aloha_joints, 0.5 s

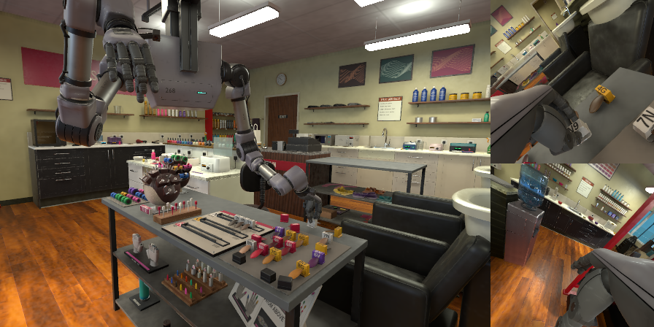R joints 39 21 114 -151 109 -166, 541 -209 504, 6 12 -99, 100 3 7, 96, tips 15 -12 123, 26 105 124, 5 106 125, -16 106 122, -40 102 103. L joints -14 15 86 -22 -83 109, 279 484 57, -1 1 -100, 20 -98 -2, 12, tips 15 -32 124, 22 -59 125, 5 -59 125, -11 -40 63, -27 -38 57. Torso joints 603. Base. Camera 1115 -271 431, -88 45 -13, 45 89 1
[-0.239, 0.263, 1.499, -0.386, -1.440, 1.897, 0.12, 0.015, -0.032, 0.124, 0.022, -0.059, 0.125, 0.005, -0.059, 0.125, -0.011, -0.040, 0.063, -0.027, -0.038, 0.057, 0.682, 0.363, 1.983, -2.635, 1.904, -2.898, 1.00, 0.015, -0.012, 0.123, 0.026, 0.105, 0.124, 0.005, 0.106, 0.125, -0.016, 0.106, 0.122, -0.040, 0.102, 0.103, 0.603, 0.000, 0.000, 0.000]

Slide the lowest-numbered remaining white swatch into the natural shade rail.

[-0.485, 0.244, 1.767, -0.530, -1.093, 1.433, 0.00, 0.017, -0.051, 0.117, 0.021, -0.048, 0.121, 0.005, -0.049, 0.121, -0.011, -0.040, 0.059, -0.027, -0.038, 0.055, 0.682, 0.363, 1.984, -2.636, 1.904, -2.898, 1.00, 0.015, -0.012, 0.123, 0.026, 0.105, 0.124, 0.005, 0.106, 0.125, -0.016, 0.106, 0.122, -0.040, 0.102, 0.103, 0.603, 0.000, 0.000, 0.000]
